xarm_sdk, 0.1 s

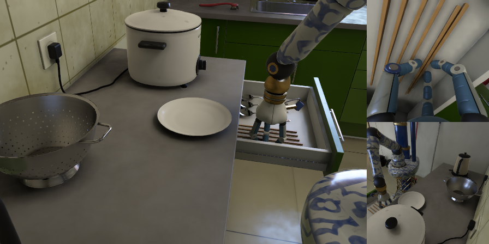R 523 2 684, 0 0 -100, -87 50 0, 22, tips 0 -23 146, 14 9 146, -16 8 146. Camera -154 509 1259, 80 -28 -53, -32 -95 2
arm.set_servo_cartesian([523.4, 2.5, 683.9, -179.7, -0.1, -120.1])
arm.set_gripper_position(133)
arm.move_thumb(0.0, -22.6, 146.3)
arm.move_index(14.1, 8.6, 145.9)
arm.move_middle(-16.2, 8.5, 145.5)

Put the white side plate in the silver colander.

arm.set_gripper_position(158)
arm.move_thumb(0.0, -22.0, 146.9)
arm.move_index(17.9, 10.4, 146.0)
arm.move_middle(-18.2, 10.3, 146.6)
